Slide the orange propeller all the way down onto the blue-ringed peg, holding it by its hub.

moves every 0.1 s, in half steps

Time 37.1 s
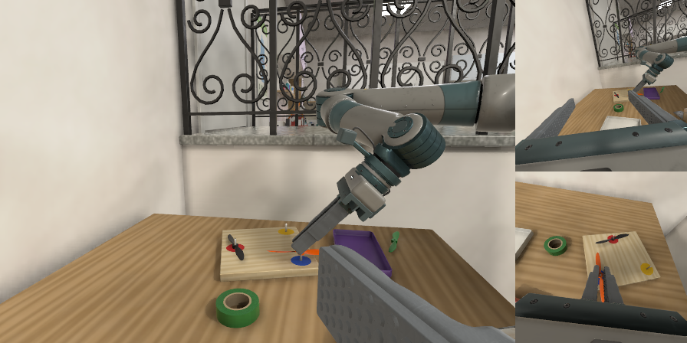C510 R517559373434573514521500598011e554493446 L489512268479507598598505521128e576550204

R503518501
R503518501
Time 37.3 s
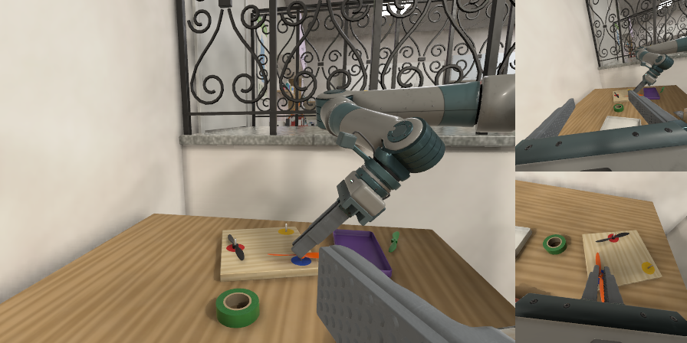C510 R517561373434573514521500598011e554494446 L489512268479507598598505521128e576550204

R503516501
R503512501
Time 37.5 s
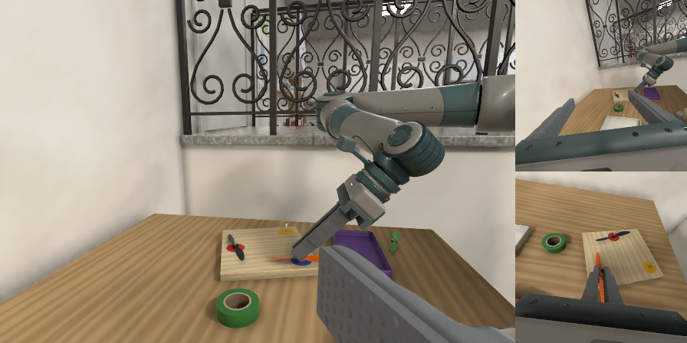C510 R517562373434573514521500598012e554495446 L489512268479507598598505521128e576550204

hold
hold
hold
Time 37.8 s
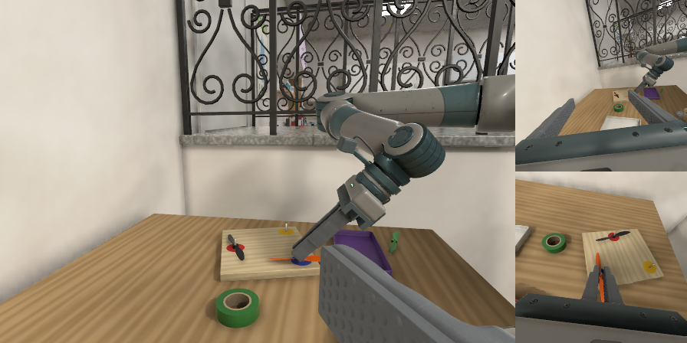C510 R517562373433573515521500598012e554496445 L489512268479507598598505521128e576550204

R503504501500500500522
hold
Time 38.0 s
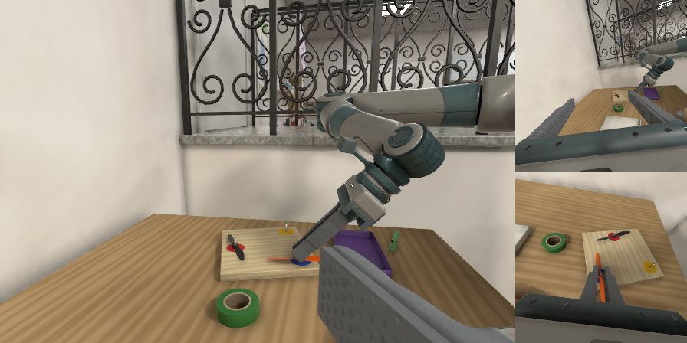C510 R517562373433573515521500598029e554496445 L489512268479507598598505521128e576550204

hold
hold
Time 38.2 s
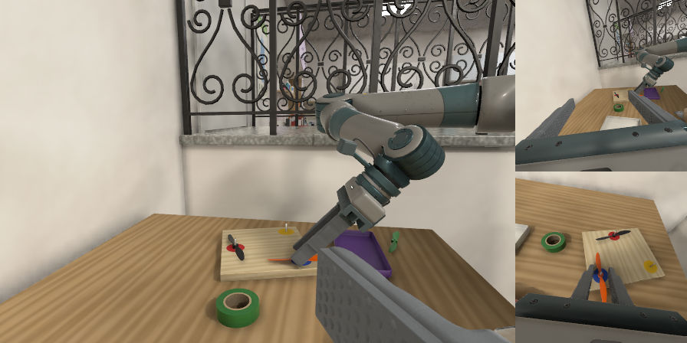C510 R517563373433573515521500598034e554496445 L489513268479507598598505521128e576550204

R503496501
R503486501
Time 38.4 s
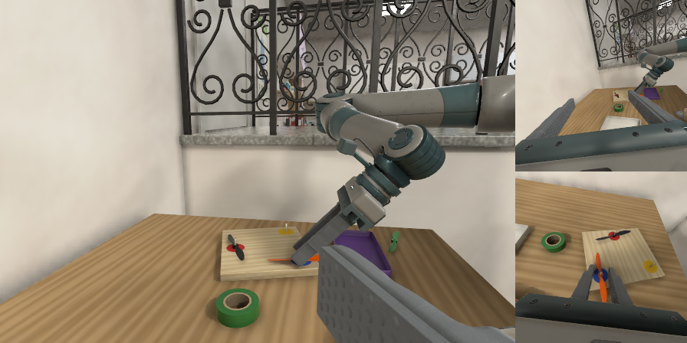C510 R517563373433573515521500598034e554496445 L489512268479507598598505521128e576550204

R503474501
R505454502e502464504 Le496500502
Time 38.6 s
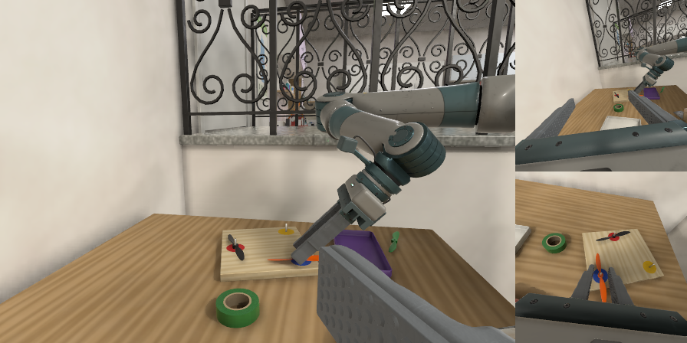C510 R517561373433573515521500598034e554495445 L489512268479507598598505521128e576550204

R513438501e502452504
R529424497e500444494
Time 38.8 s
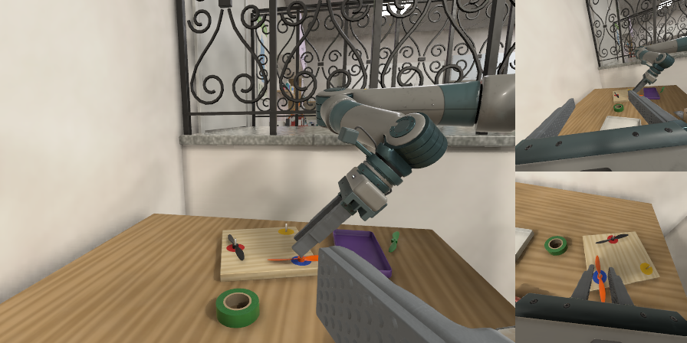C510 R518558373433573514521500598034e554491446 L489513268479507598598505521128e576550204

R544420492e497442488
R554428489e495432483
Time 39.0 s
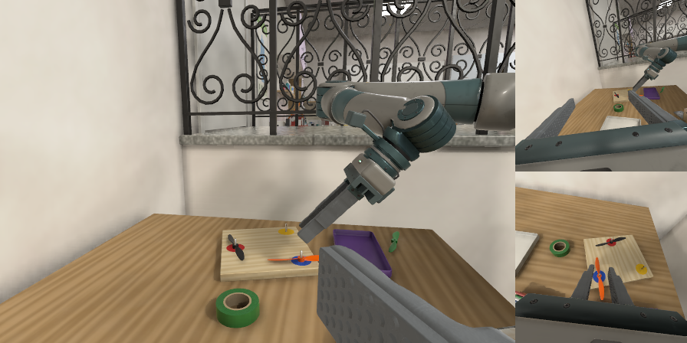C510 R521550372433573514521500598034e554486445 L489513268479507598598505521128e576551204

R552438489e496424474
R543454493e499426477
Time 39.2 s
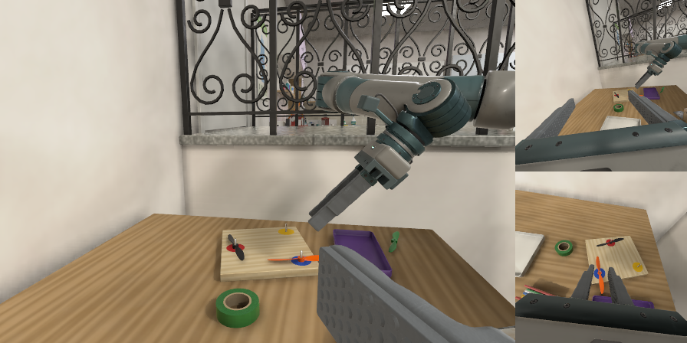C510 R526544371433573514521500598034e553480443 L489512268479507598598505520128e576551204

R533466495e501440480
R521480498e502460488
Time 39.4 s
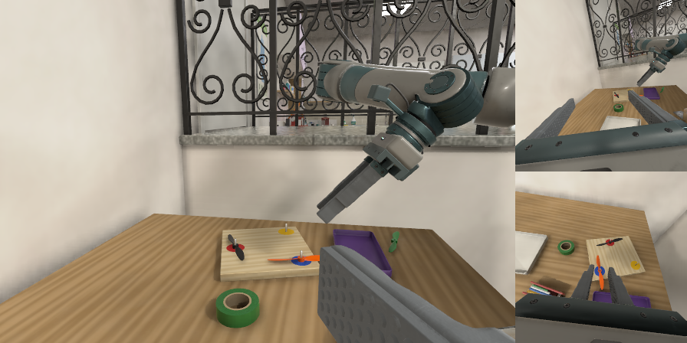C510 R529541370433573514521500598034e553474441 L489512268479507598598505520128e576551204

hold
hold
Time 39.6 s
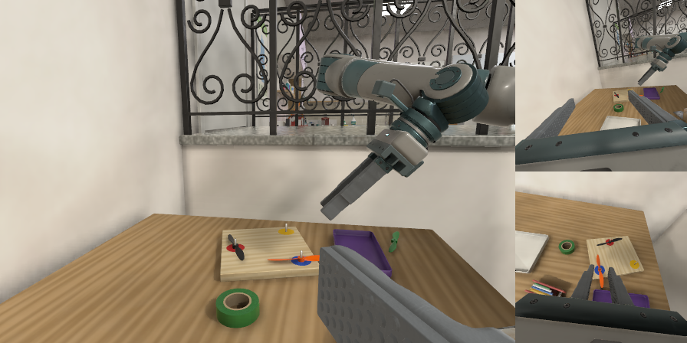C510 R530540370433573515521500598034e553472440 L489512268479507598598505521128e576551204

hold
hold
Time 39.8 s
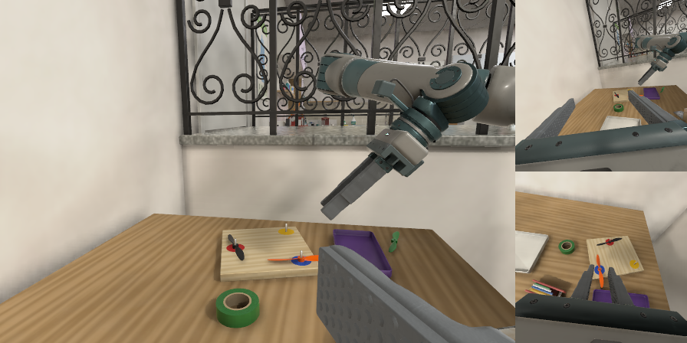C510 R530540370433573515521500598034e553472440 L489512268479507598598505521128e576551204

hold
hold
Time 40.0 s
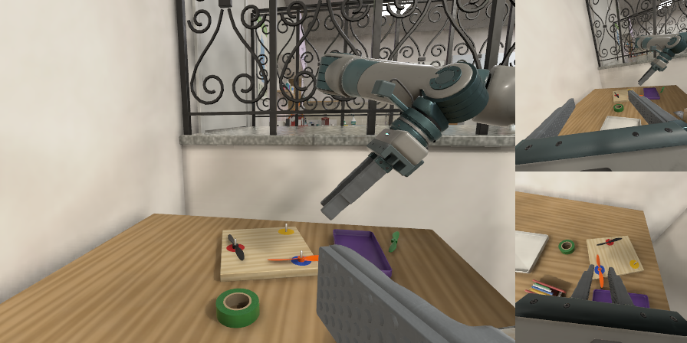C510 R530540370433573515521500598034e553472440 L489512268479507598598505521128e576551204

hold
hold
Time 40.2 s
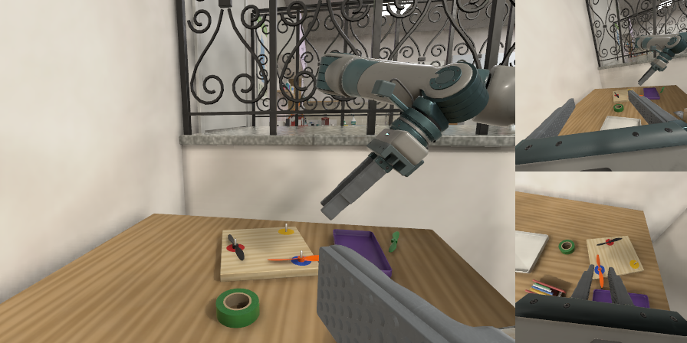C510 R530540370433573515521500598034e553472440 L489512268479507598598505521128e576551204

hold
hold
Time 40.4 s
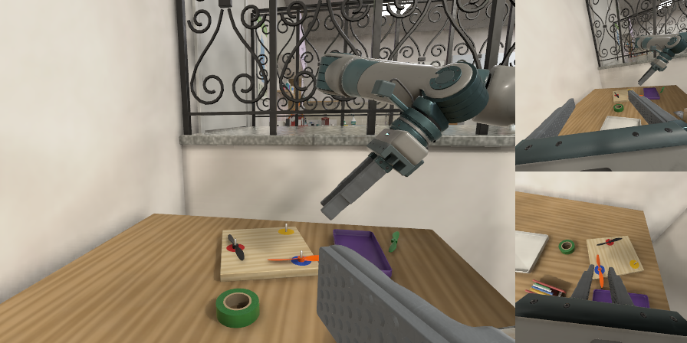C510 R530540370433573515521500598034e553472440 L489512268479507598598505521128e576551204

done
